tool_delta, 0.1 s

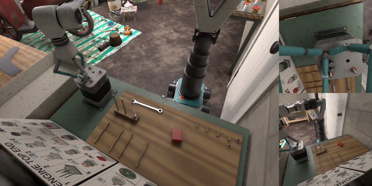R -314 513 509, 0 100 0, 94 -1 34, 17, tips 0 -15 168, 13 8 168, -13 8 167. Base. Camera 662, -6 78 62, 100 7 0

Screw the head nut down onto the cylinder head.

R500499501500500509491t500505500i496497500m504498500 B500500500
